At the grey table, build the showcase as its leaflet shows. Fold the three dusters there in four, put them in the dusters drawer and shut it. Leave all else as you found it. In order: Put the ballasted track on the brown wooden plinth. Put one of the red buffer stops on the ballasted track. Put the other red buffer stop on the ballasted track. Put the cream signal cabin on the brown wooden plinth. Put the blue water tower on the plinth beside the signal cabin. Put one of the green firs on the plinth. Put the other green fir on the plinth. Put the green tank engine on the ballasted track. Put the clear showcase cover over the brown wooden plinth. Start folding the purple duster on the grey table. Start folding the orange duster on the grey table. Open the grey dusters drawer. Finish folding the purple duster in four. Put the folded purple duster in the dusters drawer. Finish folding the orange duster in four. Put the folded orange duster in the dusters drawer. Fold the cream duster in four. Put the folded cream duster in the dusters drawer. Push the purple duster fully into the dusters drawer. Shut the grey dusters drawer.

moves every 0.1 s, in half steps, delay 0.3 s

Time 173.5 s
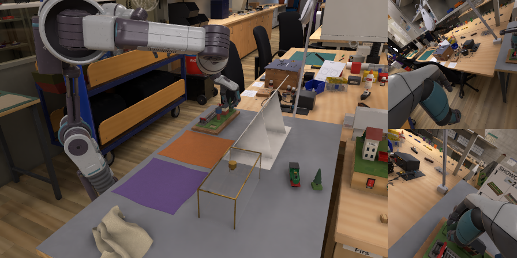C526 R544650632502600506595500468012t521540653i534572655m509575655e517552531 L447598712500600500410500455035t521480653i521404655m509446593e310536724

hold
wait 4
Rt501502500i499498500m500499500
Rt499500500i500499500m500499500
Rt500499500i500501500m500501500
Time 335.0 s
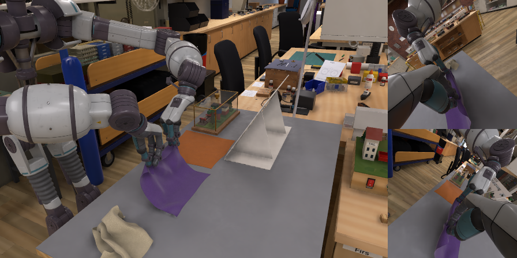C526 R460631457500600499545500589000t523552653i530572654m506562655e347560398 L476632489500600500545500589000t520451653i532437655m506441652e465565619

R477522511 L477520513
R482516509 L484516508
R491506504 L493508503
hold
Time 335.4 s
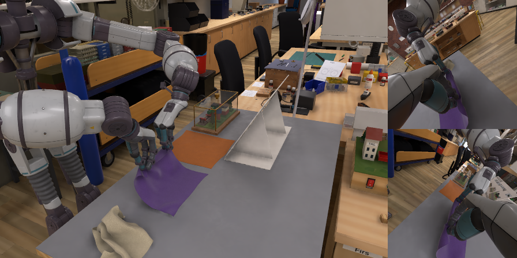C526 R454636460500600499545500589000t523552653i530572654m506562655e343561397 L470637493500600500545500589000t520451653i532437655m506441652e464567623

L498500501
hold
R502500499 L502500499
R507502497 L507502497
R514506493 L514504493
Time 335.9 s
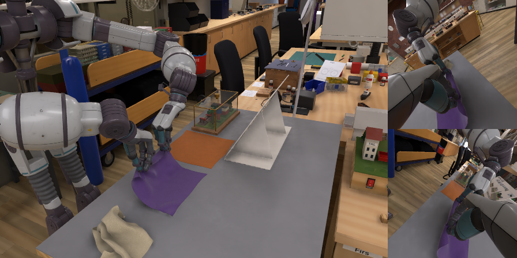C526 R453637460500600499545500589000t523552653i530572654m506562655e342562397 L469638493499600500545500589000t520451653i532437655m506441652e463568624

R523510489 L523508487
R531512485501500502500 L532512483e504500476
R536516483 L536516483501500497500
R538518482 L538518482
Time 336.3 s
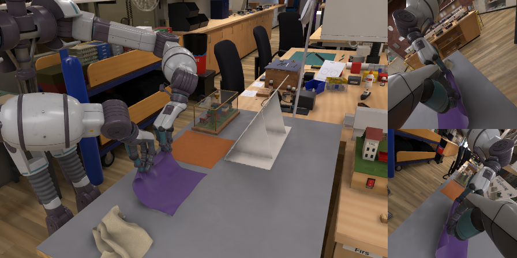C526 R457638459500600500545500589000t523552653i530572654m506562655e344563398 L473639491499600500545500589000t520451653i532437655m506441652e464569621

R536522483e528508513 L533520482
R534522484e527508514 L534522484
R534524484e527510516 L532524484
R532526483e526514517 L532528484
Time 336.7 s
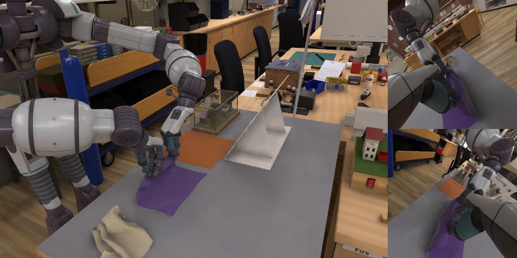C526 R463642456499600500545500589000t523552653i530572654m506562655e350565401 L479642488500600501545499589000t520451653i532437655m506441652e464570615

R530530484e526516517 L530532484
R528532484e524516517 L530532484
R529530486 L529528486
R525526488 L523526489
